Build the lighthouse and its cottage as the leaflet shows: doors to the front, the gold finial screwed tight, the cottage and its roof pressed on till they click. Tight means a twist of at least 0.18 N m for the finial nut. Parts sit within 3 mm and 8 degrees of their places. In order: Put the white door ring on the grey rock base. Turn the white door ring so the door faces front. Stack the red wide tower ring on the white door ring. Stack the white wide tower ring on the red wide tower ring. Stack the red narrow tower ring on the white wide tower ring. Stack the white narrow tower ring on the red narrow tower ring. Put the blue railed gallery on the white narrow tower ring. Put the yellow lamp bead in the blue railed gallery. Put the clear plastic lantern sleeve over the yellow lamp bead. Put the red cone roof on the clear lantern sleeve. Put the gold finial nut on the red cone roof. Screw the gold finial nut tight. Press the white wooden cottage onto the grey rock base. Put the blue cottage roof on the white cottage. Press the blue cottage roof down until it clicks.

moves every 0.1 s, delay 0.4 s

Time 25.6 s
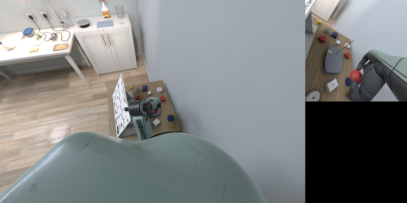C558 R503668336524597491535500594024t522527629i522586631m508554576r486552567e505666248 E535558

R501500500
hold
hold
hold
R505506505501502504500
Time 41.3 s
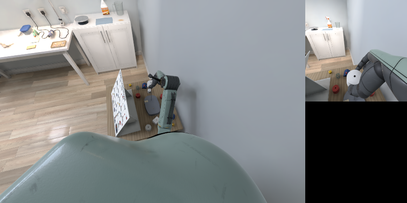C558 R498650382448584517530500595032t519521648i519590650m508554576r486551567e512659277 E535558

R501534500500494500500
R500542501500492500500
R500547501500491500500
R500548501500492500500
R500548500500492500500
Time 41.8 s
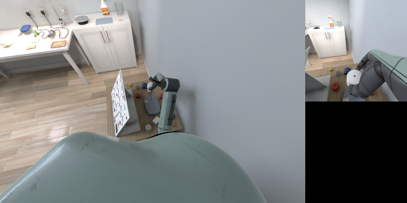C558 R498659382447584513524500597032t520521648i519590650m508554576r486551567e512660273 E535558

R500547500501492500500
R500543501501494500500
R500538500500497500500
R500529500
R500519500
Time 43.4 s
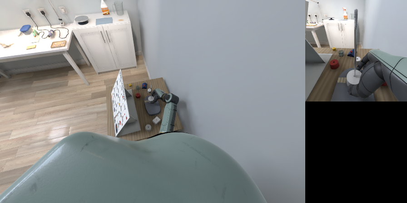C558 R498700382445584502504500600033t519521648i519590650m508554576r486551567e512662268 E535558

Ri500502500
hold
Rm500499506r500498505
Rm500498509r500499506
Ri500501500m500499510r500500508
Rm500500507r500499507
Rm500500505r500499506
Rm500500503r500498504
Rt500498500i500502500
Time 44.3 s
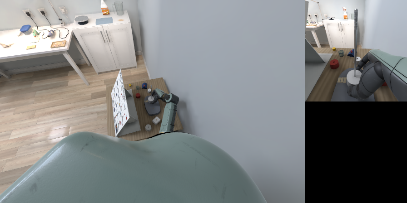C558 R498700382445584502504500600036t519518648i519594650m508552583r487550572e512662268 E535558

Rt500495500i500505500
Rt500495500i500505500
hold
hold
hold
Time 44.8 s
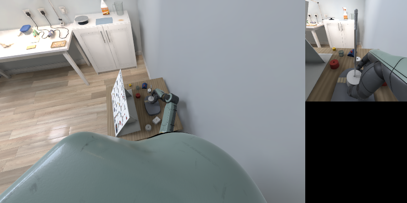C558 R498700382445584502504500600039t519516648i519596650m508552589r487548579e512662268 E535558

R500500500500501500500
R500500499500507500500m500500501
R500500498500514500500
R500499497500520500500
R500499497500523499500
R499500497500524499500
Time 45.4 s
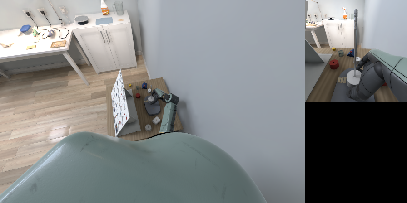C558 R498700382446584504509500600044t519513648i519600650m508552589r487548579e512662266 E535558

R499500498500523500500
R499500498501522500500
R498500498501522499500
R497501497500522500500
R497500498500522500500
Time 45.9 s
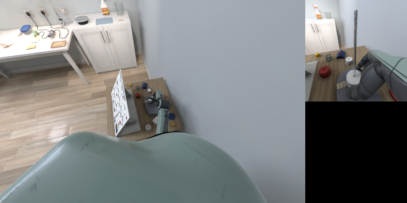C558 R499700382452584526549501587045t520512648i519600650m508552590r487548579e507664254 E535558

R498500499500522500500
R498500499500518500500
R499500500500512500500t500502500i501498500
R500500500500506500500t500506500i501495500
R500500500i500495500
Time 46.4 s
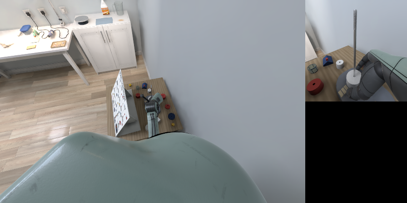C558 R498700381467584544581500559045t520512648i519600650m508552590r487548579e505665250 E535558

Rt500505500i500495500
Rt500504500i500495500
Rt500504500i500495500
Ri500495500
Rt500499500i500495500
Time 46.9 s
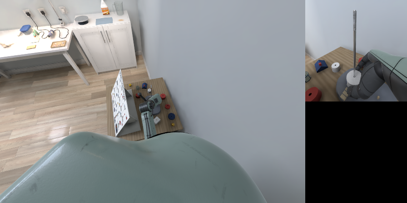C558 R498699381473584548587500550037t520518648i519595650m508552590r487548579e505664252 E535558

Rt500502500i500497500m500500499
Rt500508499i501493499m500500497r500501497
Rt501514498i502489498m500499496r500500496
Ri501489498m500500496
Rt501514498i501488498m500500496r500500497
Rm500500496r500500497
Rm500500496r500500497
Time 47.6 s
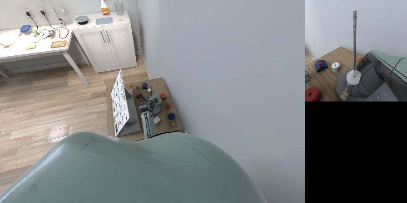C558 R498700381473584548587500550032t519520648i520589650m508552588r487549578e505664252 E535558

Rm500500496r500501497
R500500500499494500500m500500496r500501497
R501500501499486500500
R502500502500481500500m500501497r500501497
R502500502500479500500
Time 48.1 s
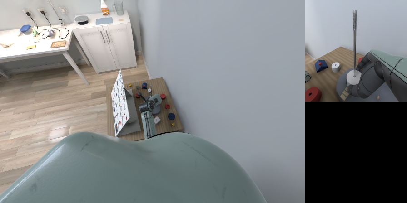C558 R498700381473584547587500550031t520521648i520589650m508552582r487548573e505664252 E535558

R502500502500478500500
R502500502500478500500m500501498r500502499
R501500502500479500500
R501501503500478501500
R501501503500476501500
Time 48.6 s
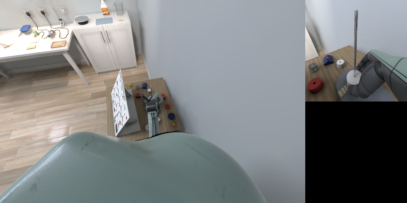C558 R498700382460584536567500574031t520521648i520589650m508553577r486550569e506664251 E535558

R501500503501478500500
R500500502501484500500
R500499501500491500500
hold
hold
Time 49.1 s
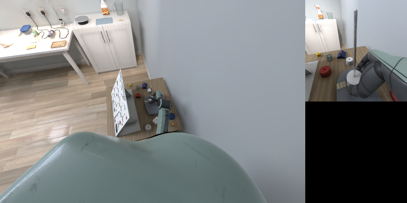C558 R498700382448584516530500595031t520521648i520589650m508554575r486552568e509663260 E535558

hold
Rt500509499i501491499
Rt500503500i500497500
Rt500499500i500501500
hold
Rt500499500i500501500
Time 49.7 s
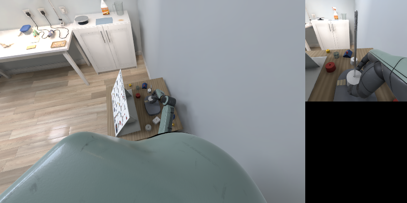C558 R498699382447584510519500598032t519521648i519590650m508554575r486552568e510663262 E535558

Rt500499500i500501500
Rt500497500i500502500
Ri500502500
Rt500499500i500502500m500499502r500499502
Ri500502500m500499507r500498506
Rm500498509r500497508
Rm500499509r500498508
Rm500500507r500499506
Rm500501505
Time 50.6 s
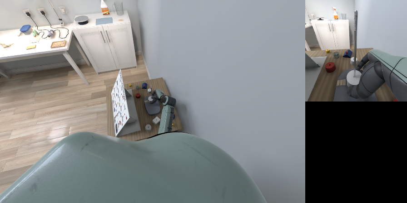C558 R498699382447584510519500598037t519517648i519593650m508553576r487551569e510663262 E535558

hold
R502499499t500498500i500502500r500500501
R509495498t500497500i500503500m500500501
R518490497
R526483497
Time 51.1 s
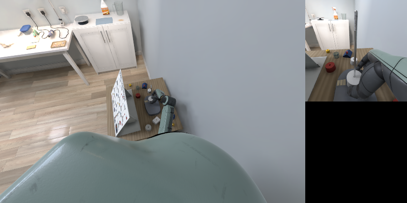C558 R498699382447584510519500598037t519517648i519594650m508552588r487549579e510663262 E535558

R529481499499502498500t500499500i500502500
R519486506497509493500t500499500
R509493513496516489500
R510498515497521489500
R517501513497522492500
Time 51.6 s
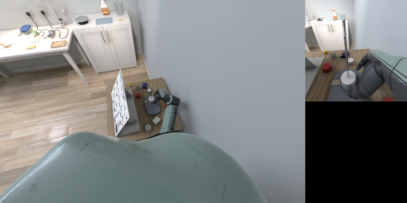C558 R508694381447584511520500598041t519515648i519597650m508553590r487549579e513663263 E535558

R520503511497519494500
R520504509498514495500
R516504507499509496500
R512504504499505497500
R506502502499502498500
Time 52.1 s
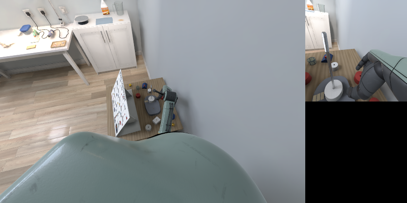C558 R518692388466592519551501586043t519514648i519599650m508553590r487549579e511662267 E535558

hold
hold
R499507505500501500500
R499514510t500502500i500498500
R500519508500501500500t500503500i500497500
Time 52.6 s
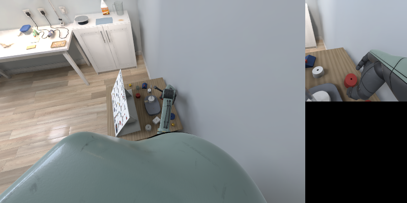C558 R524694390473594521561500579043t519514648i519599650m508553590r487549579e511661269 E535558

R500520504t501508500i501493500m500500498r500500498
R500518501t500501500i500499500m499500500r500499500
R501515499m500500501r500500501
R501509499m500500501
hold
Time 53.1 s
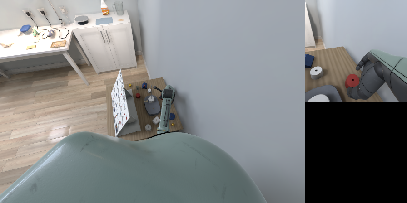C558 R524700393473594521562501579040t519516648i519596650m508553590r487549579e511661271 E535558

hold
Rt500502500i500498500
Rt500505500i500495500
hold
Rt500504500i500495500
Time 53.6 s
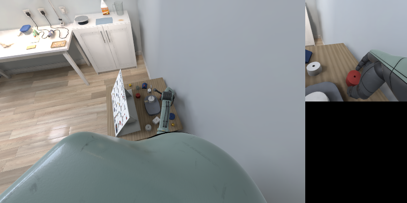C558 R524705394473594521562500578039t519517648i519596650m508553590r487549580e511661271 E535558

Rt500504500i500495500
Ri500495500
Rt500503500i500495500
Ri500497500r500500499
Rt501507499i501493499m500500497r500500497
Rt501512498i501488498m500500496r500500496
hold
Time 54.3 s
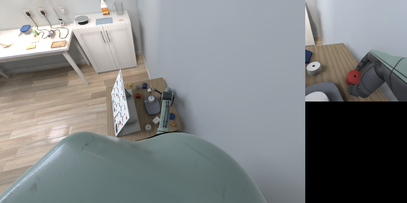C558 R524705394473594521562500578029t519522649i519589650m508552589r487549580e511661270 E535558

Rt501513498i501486498m500500496r500500497
Rt501513498m500500496r500500497
Rm500500496r500500497
Ri502487497m500500496r500500497
R499498500m500500496r500501497
R497489501
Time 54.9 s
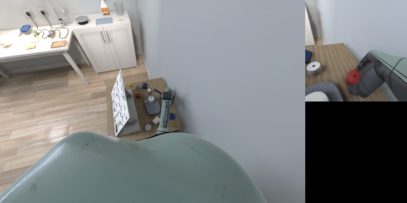C558 R524705394473594521562500578028t519523648i519587650m508553584r487549575e511661270 E535558

R495478500t501514498m500500497r500501497
R492471488501500501500
R489469474502500502500m500501498r500501497
R489468466502500503500
R490466466502500503500
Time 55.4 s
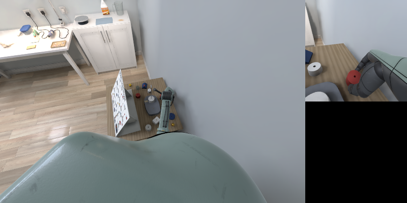C558 R524702394473594521562500578028t519523649i519587650m508553579r487550571e511661271 E535558

R493459477501501503500
R495452489501502503500
R497449495501503502500
R497448496500503502500
R494447496500502502500
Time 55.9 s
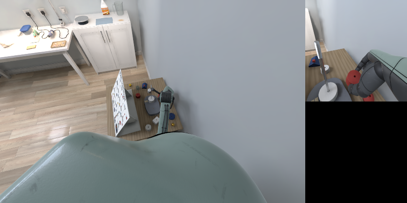C558 R518684379470592525563499578028t519523649i519587650m508554576r486551568e509663260 E535558

R489449498501501501500
R481453503500501501500
R473460507
R469477510497503498500
R470495512495506495500
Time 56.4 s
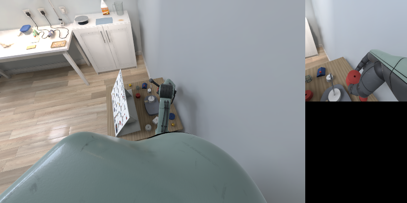C558 R515655376468590529567499574028t519523649i519587650m508554576r486551568e509661271 E535558

R476505510495506495500
R485507507496504496500
R494504503
R499501500
hold
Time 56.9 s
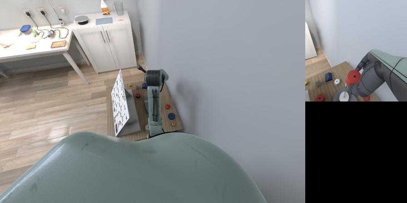C558 R501642381474593527572500570028t519523649i519587650m508554576r486551568e502656285 E535558

R500500500
R500501500
R500504500
R500507500
R500508500
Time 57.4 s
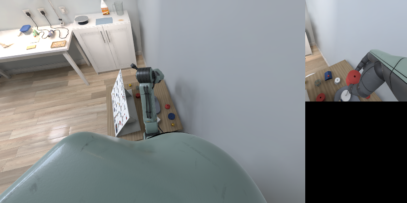C558 R498644382477594525574500568028t519523649i519587650m508554576r486551568e500655286 E535558

R500507500
R500507500
R501507500
hold
R500501500
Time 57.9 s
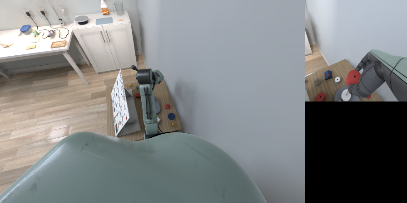C558 R498647382477594525573500568028t519523649i519587650m508554576r486551568e500656284 E535558

hold
hold
R500508499500499500500
R501519500500496500500
R501529500500494500500
R500537500500492500500
